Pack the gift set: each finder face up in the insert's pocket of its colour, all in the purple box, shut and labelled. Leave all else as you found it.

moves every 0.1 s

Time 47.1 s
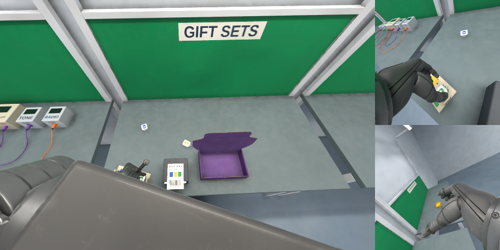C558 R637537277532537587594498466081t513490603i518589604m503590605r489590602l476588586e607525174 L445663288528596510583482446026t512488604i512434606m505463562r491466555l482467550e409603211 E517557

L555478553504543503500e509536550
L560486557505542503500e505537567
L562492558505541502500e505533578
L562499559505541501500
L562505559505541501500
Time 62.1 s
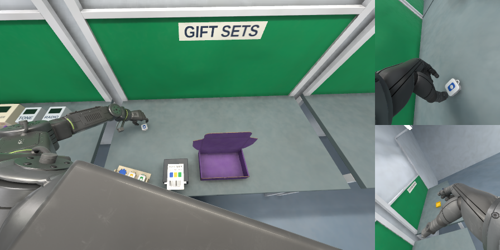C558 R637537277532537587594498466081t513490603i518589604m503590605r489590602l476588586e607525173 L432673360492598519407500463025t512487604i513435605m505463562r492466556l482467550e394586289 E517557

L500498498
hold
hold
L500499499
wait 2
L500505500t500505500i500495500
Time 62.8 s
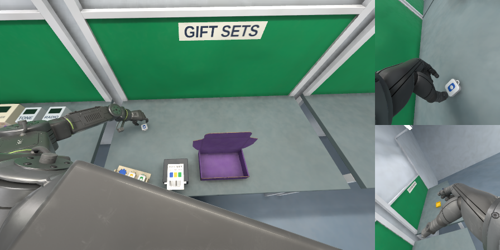C558 R637537277532537587594498466081t513490603i518589604m503590605r489590602l476588586e607525173 L433673360492598519407500463025t512487604i513434605m505463562r492466556l482467550e394586289 E517557

L500512500
L500521501
L499525501
L499525501
L499521500
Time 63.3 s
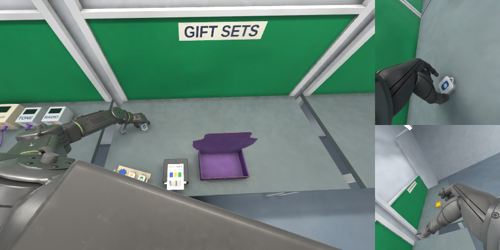C558 R637537277532537587594498466081t513490603i518589604m503590605r489590602l476588586e607525173 L432681361493598519407500463032t512492604i513430605m505463562r492466556l482467550e399592289 E517557

L500516500
L500511500
L500506499
hold
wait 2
Lt500496500i500503500
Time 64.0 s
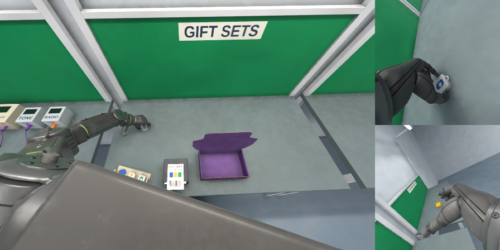C558 R637537277532537587594498466081t513490603i518589604m503590605r489590602l476588586e607525173 L432685361492598519407500463032t512492604i513430605m505463562r492466556l482467550e402596290 E517557

L499500500t500494500i500506500
hold
Lt500495500i500505500
Lt500496500i500504500
Lt500496500i500504500
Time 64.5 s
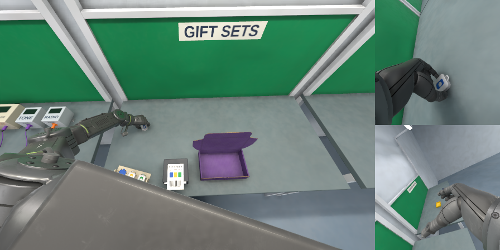C558 R637537277532537587594498466081t513490603i518589604m503590605r489590602l476588586e607525173 L432685361492598519407500463022t512485604i513437605m505463562r492466556l482467550e402596290 E517557

Lt500501500i500500501
Lt500496500i500504500m500500499r500500499l500500499
Lt501493499i501507499m500500497r500500497l500500498
L500499499
L500494500t501492499i501508499m500500497l500500498
L500488500m500500497r500500498l501500498
L500480499r500500498
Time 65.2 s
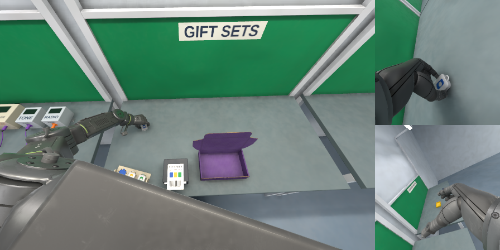C558 R637537277532537587594498466081t513490603i518589604m503590605r489590602l476588586e607525173 L432684361492598519407500463020t513484605i513438605m505463558r492466553l482467548e401595290 E517557

L500475499m500500497r500500498l500500498
L500471498
L499472499r500499498l500500498
L500479499
hold
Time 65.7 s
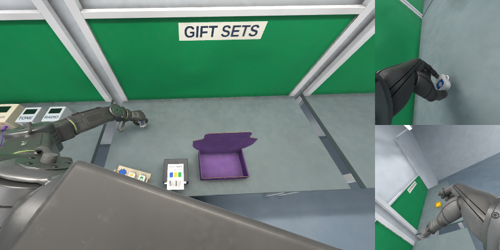C558 R637537277532537587594498466081t513490603i518589604m503590605r489590602l476588586e607525173 L432674361492598519407500463020t513484605i513438605m505463555r492466550l482467545e395588289 E517557

hold
Lm500499499r499499499l500499500
hold
L499499499
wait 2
B497494504
